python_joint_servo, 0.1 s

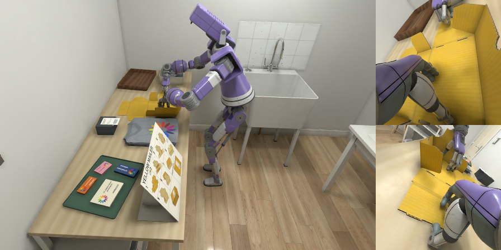R joints 49 39 -29 66 92 -78 -90, 466 -245 800, 1 13 -99, 6 99 13, 26, tips 16 18 107, 17 75 107, 6 44 74, -10 40 66. L joints 73 42 -85 103 51 -42 12, 441 60 818, -2 4 -100, -58 82 4, 88, tips 15 7 125, 21 -100 125, 4 -91 125, -12 -101 121. Torso joints 478. Base. Camera 229 1553 1796, 2 -80 -60, -100 -4 3
right.servo_j([0.850, 0.684, -0.511, 1.148, 1.602, -1.363, -1.570])
right.gripper.move(0.026)
right.move_thumb(0.016, 0.018, 0.107)
right.move_index(0.017, 0.075, 0.107)
right.move_middle(0.006, 0.044, 0.074)
right.move_ring(-0.010, 0.040, 0.066)
left.servo_j([1.276, 0.740, -1.491, 1.790, 0.895, -0.736, 0.206])
left.gripper.move(0.088)
left.move_thumb(0.015, 0.007, 0.125)
left.move_index(0.021, -0.100, 0.125)
left.move_middle(0.004, -0.091, 0.125)
left.move_ring(-0.012, -0.101, 0.121)
torso.move(0.478)
base.move(0.000, 0.000, 0.000)

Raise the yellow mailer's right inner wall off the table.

right.servo_j([0.851, 0.680, -0.511, 1.148, 1.603, -1.362, -1.568])
right.gripper.move(0.025)
right.move_thumb(0.016, 0.019, 0.107)
right.move_index(0.016, 0.074, 0.108)
right.move_middle(0.006, 0.044, 0.075)
left.servo_j([1.280, 0.730, -1.503, 1.773, 0.912, -0.762, 0.200])
left.gripper.move(0.086)
left.move_middle(0.004, -0.090, 0.126)
